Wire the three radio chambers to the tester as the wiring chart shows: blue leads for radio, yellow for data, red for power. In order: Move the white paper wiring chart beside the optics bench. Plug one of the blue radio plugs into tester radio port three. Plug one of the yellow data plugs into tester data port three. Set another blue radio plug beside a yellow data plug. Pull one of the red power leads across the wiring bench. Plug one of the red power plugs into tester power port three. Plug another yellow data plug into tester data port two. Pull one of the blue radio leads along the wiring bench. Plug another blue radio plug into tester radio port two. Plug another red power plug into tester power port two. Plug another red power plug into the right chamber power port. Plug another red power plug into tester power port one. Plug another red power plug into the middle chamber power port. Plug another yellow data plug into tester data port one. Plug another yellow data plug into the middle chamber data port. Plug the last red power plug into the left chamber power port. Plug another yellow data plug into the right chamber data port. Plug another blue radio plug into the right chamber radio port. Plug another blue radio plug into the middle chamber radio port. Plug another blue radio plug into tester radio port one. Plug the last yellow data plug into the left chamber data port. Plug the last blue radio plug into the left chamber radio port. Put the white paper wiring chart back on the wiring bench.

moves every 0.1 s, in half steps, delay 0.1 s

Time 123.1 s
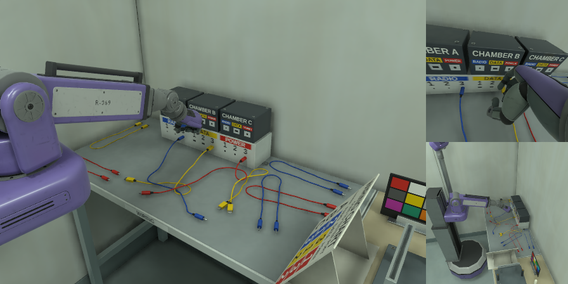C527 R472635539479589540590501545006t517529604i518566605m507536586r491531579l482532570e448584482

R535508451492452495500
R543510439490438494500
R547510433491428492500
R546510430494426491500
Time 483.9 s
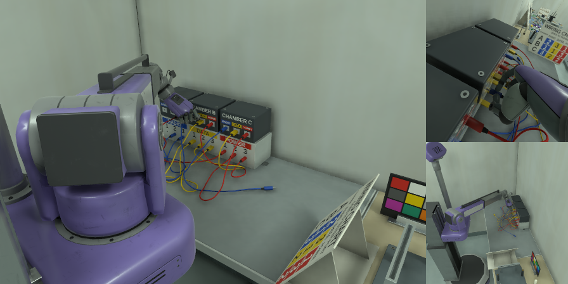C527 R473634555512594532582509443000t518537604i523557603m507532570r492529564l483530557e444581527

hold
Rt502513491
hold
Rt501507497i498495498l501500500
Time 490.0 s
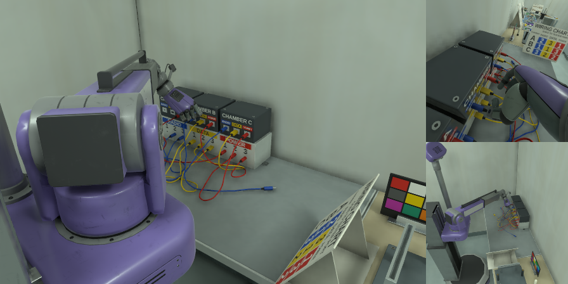C527 R481623541521590538577509437007t517528604i518567605m507534581r491531574l482531566e448573511

R575482420m500501503r500501503
R578484419500506500500m500501503l500501502
R578486419500506500500m499501503r500500502l500501502
R578486419497506501500m499501503l500500503
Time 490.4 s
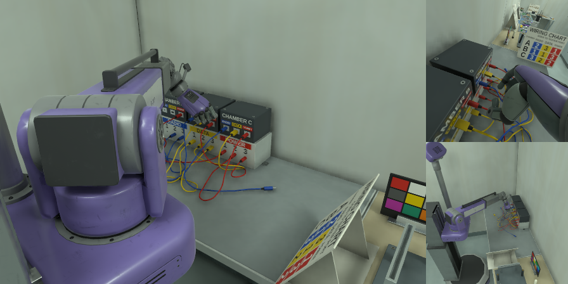C527 R494620527521590538575509435008t517528604i518567605m507535584r491532577l482532568e461570497

R578486423497506501500
R577488425m500501501
R563490436498504499500
R548492449
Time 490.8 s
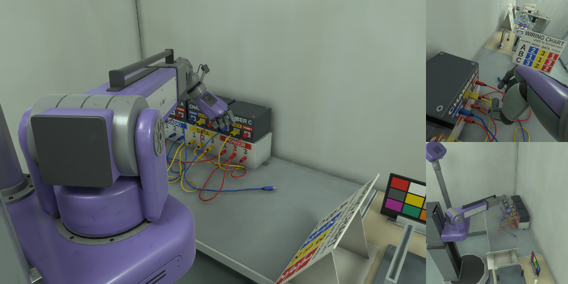C527 R508618512522591536573509433008t517528604i518568605m506536587r491531578l482532570e472568484

R527494472
R512498488500502500500
hold
hold
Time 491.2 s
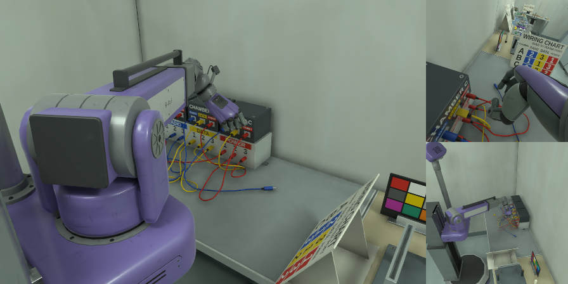C527 R513618508522591535573509432009t517528604i518568605m506536587r491531578l482532570e475568482

hold
B499502500
B497507500
B493515500
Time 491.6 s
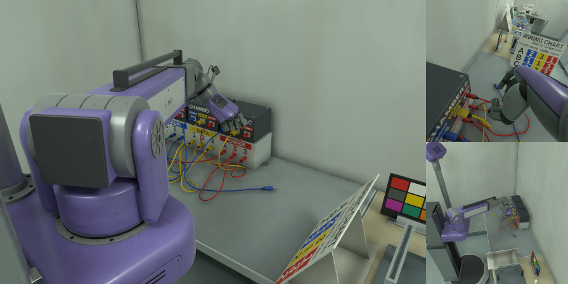C527 R512618508522591535572509432009t517528604i518568605m506536587r491531578l482532570e474568482

B489524500
B485532500
B482538500
B479544500
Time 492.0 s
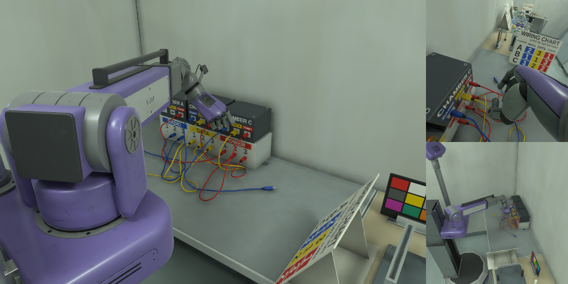C527 R497618514522591535572509432009t517528604i518568605m506536587r491531578l482532570e461568487

B478549500
B476553500
B474556500
B474556500
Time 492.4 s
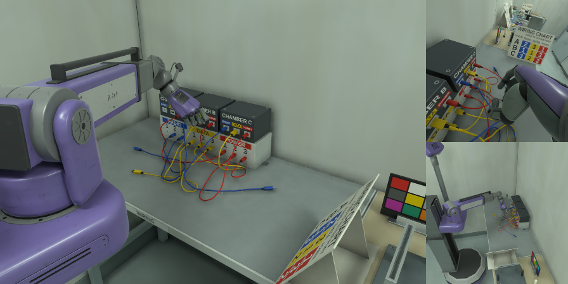C527 R477618521522591535572509432009t517528604i518568605m506536587r491531578l482532570e439568496

B474556500
B475554500
B476552500
B478548500
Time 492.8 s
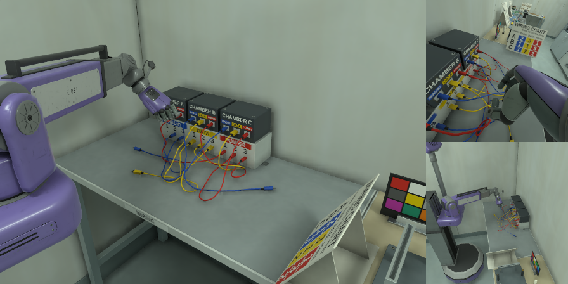C527 R453618530523591535572509432009t517528604i518568605m506536587r491531578l482532570e415568504

B480542500
B483536500
B487529500
B490522500
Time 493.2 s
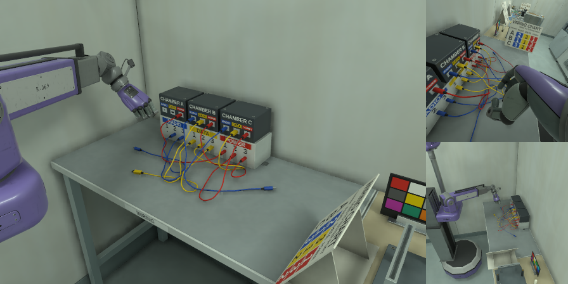C527 R437617536523591535572509432009t517528604i518568605m506536587r491531578l482532570e399568510

B494512500
hold
hold
hold
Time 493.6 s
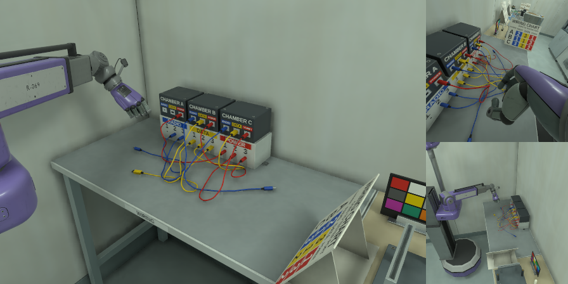C527 R434617537522591535572509432009t517528604i518568605m506536587r491531578l482532570e396568511

hold
hold
hold
R520504487
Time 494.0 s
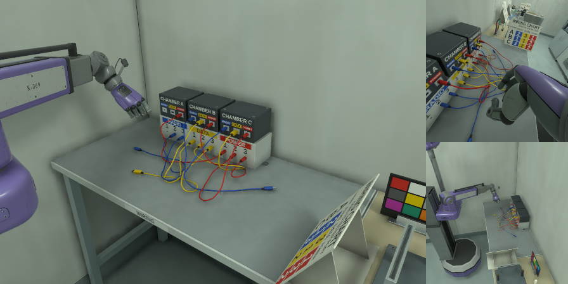C527 R434618537522591535572509432009t517528604i518568605m506536587r491531578l482532570e396568512

R544508475500502500500
R572516460500504500500
R590520450499504502500
R601522443499504502500
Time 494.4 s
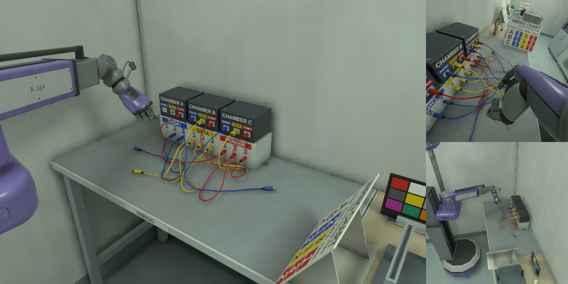C527 R446621531523591535571509430009t517528604i518568605m506536587r491531578l482532570e406570506

R604522442500506500500
R605524440498506499500
R601524443498504499500
R604524442498504499500
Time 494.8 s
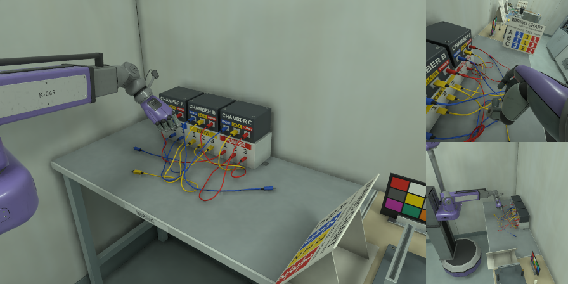C527 R468626518523592533569509428009t517528604i518568605m506536587r491531578l482532570e422574498

R604526442500506500500
R604526442500506500500
R603526444500506500500
R606526443498506499500
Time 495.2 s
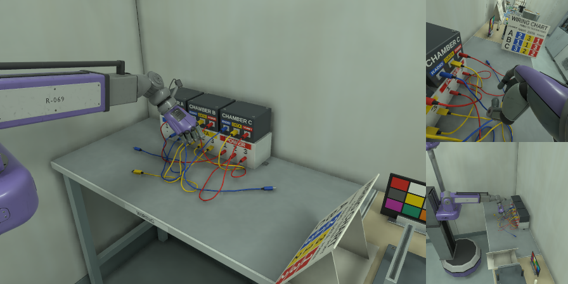C527 R485631509523592532567509426009t517528604i518568605m506536587r491531578l482532570e439578490

R606530443497506501500
R603530444
R602532445498504499500
R604534446498506499500
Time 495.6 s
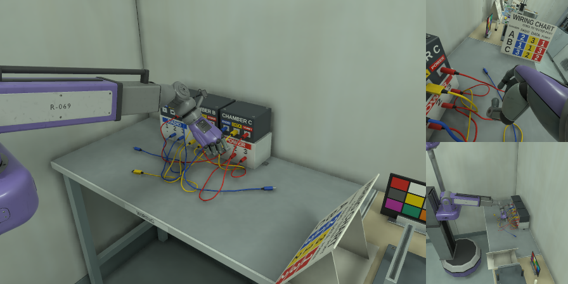C527 R505637498523592530564509424009t517528604i518568605m506536587r491531578l482532570e457584484

R603538448498508499500
R601544450500506500500
R597548454500506500500
R586550464498506499500
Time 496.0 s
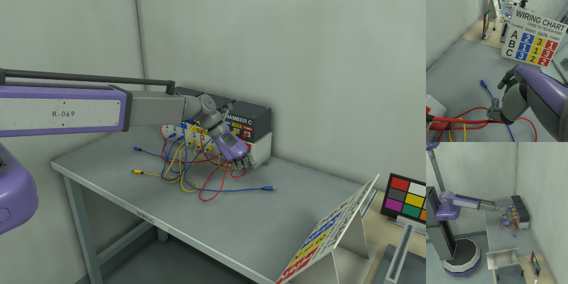C527 R524646488524593529561509421009t517528604i518568605m506536587r491531578l482532570e474591478

R568550474498506499500
R547542484498506499500
R530534493
R515522498500502500500
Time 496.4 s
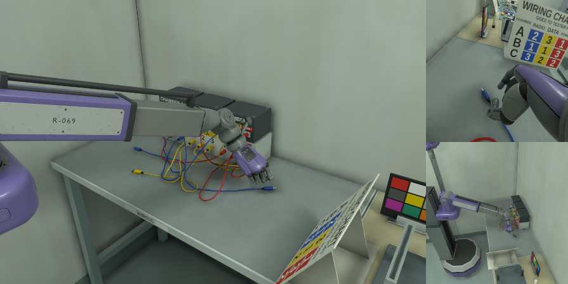C527 R535655485525593527558508419009t517528604i518568605m506536587r491531578l482532570e485599477

R507510497
R502502497
R501500498
hold
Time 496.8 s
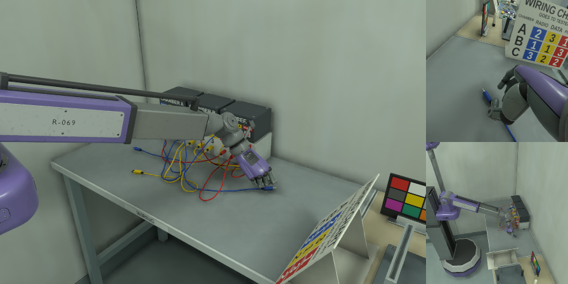C527 R536656485525593527558508419009t517528604i518568605m506536587r491531578l482532570e486600477

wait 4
R498498499
hold
hold
R498498499
hold
hold
R504516505500504500500
R511534509500506500500
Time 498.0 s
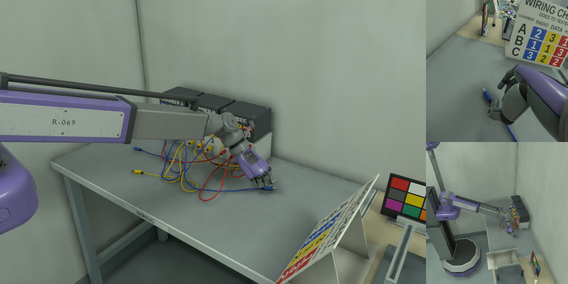C527 R536656485525593527558508419009t517528604i518568605m506536587r491531578l482532570e486601478

R514544511
R512538507
R507532504
R502526501t500502500i500499500
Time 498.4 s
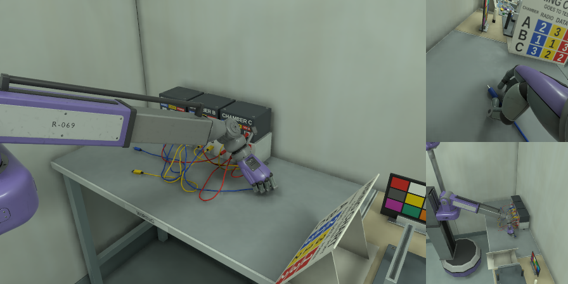C527 R538664487525593526556508418009t517528604i518568605m506536587r491531578l482532570e489608480

R500516500t500505500i500495500
R498508499
Ri500496500
Ri500496500
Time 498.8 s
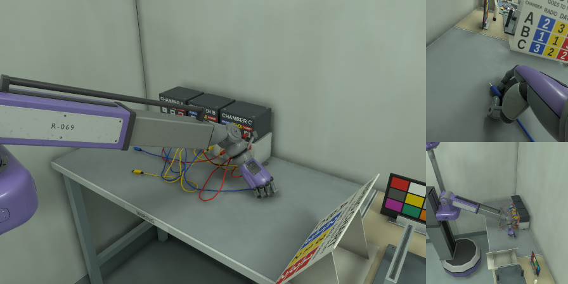C527 R539667487526593526556508418002t517532604i518563604m506536587r491531578l482532570e489610481

Rt500496500
Rt500499499i500500501
R500504500t500504498i500499500m500499497r500499497l501500498
Rt501509497i501494498m500498496r500499496l502499496
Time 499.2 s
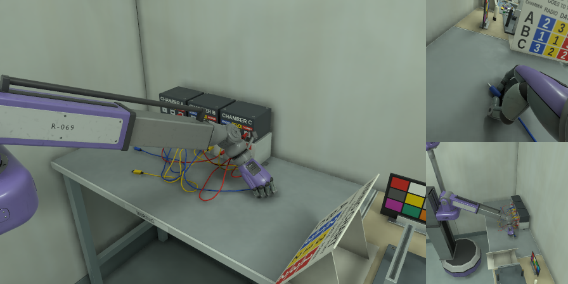C527 R539667487526593526556508418002t517531604i519561603m506536587r491531578l482532570e489610481

Ri501494497m500498496r500499496
Rt501507498i501493498m500498496r500499496l502499496
Rm500498496r500499496l502499496
Rt501507498i501493498m500499496r500499496l501499496
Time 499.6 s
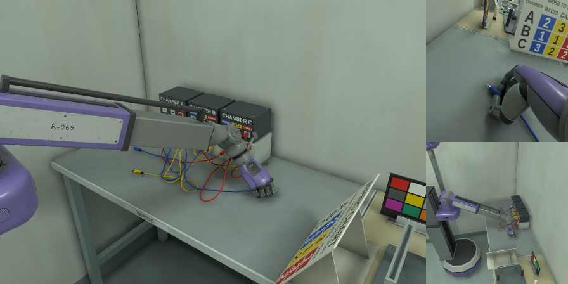C527 R539667487526593526556508418000t517535603i519559602m506534581r492530574l483531565e489610481

Rt501507497m500499496r500499496l501499496
R500502500m501499496r500499496
R500496500m501499496r500499496l500500498
R500490500m500499496r500499496
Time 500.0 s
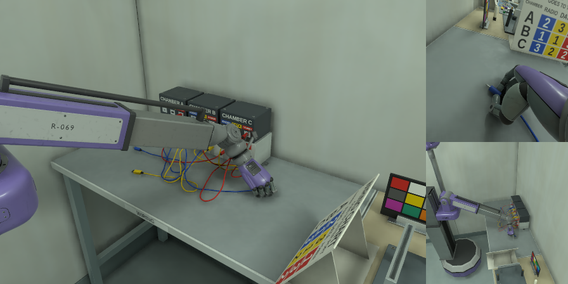C527 R538667487526593526556508418000t518536604i519559603m507532576r492529570l484529560e489610481

R500482500
R498476499t500503498i501494497m500500497r500500496l500501499
R499470497t500501499i501496498
R499466497m500501499r500501498
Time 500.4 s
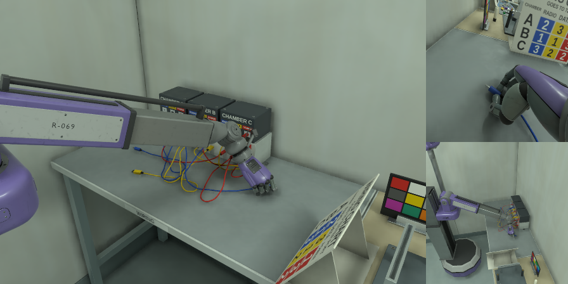C527 R538664487525593526556508418000t517536604i519559604m507532572r492528566l483530558e489607481

R501468498m500501501l501501502
R498474499
R498484499
hold
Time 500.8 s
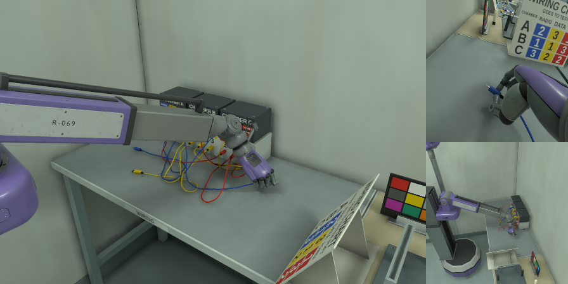C527 R538659487526593526556508418000t517536604i519560604m507533573r492529566l483531558e488602480

R501498498
hold
hold
R490484501498498499500
R477468502498496499500
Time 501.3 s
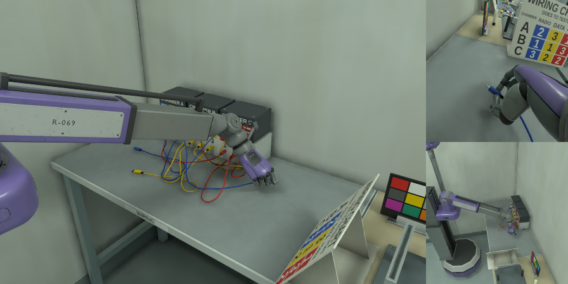C527 R538658487526593526556508418000t517536604i519560604m507533573r492529566l483531559e488602480

R455456505498494499500
R434454508498492499500
R410456513498490499500
R399460515497490498500i500495497m500500501
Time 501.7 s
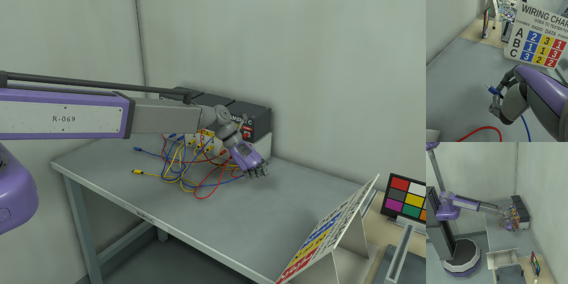C527 R527650489525593526561506421000t517536604i519560604m507533573r492529566l483531559e476595480

R392466518497490498500t500502498i501494496m500499500r499500498
R390470519498492499500t500503498m500500499r499500497l501500500
R390474519498492499500t501504498i502493496m500500498l500500499
R388476518498492499500t501507496i501492496m500500498r500500497
